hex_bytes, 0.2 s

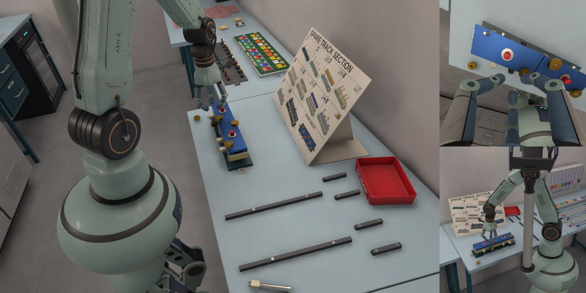R -98 550 900, 0 100 1, 8 1 -100, 32, tips 0 -24 147, 21 12 146, -21 12 147. Base. Camera 677, -8 63 77, 99 13 0

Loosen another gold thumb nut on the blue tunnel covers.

89889F82B7F4811B57C71800800800800800800800800800800800800
